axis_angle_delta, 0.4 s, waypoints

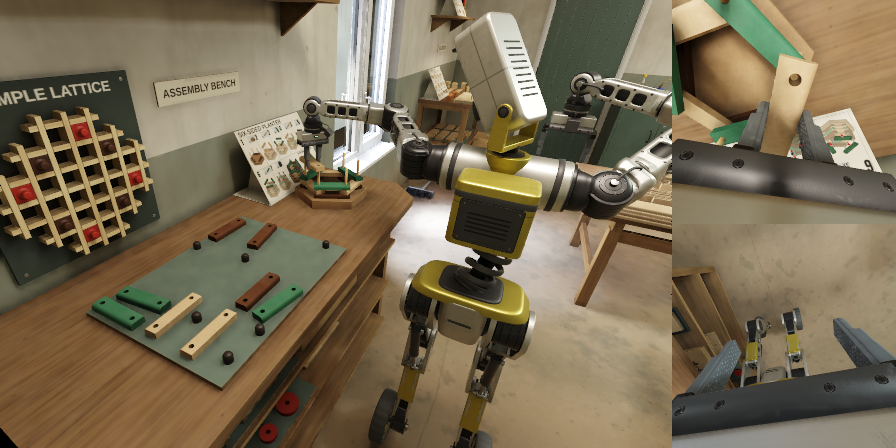R 378 -142 295, 0 0 -100, 0 -100 0, 110. L 210 657 161, 0 0 -100, -87 50 0, 35. Base. Camera -909 -13 632, 78 39 -49, 46 -88 3

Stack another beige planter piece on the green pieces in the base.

right position: 0.0 0.0 0.0
left position: 0.0 0.0 -3.1; gripper: 2.6
base: 0.0 0.0 0.0
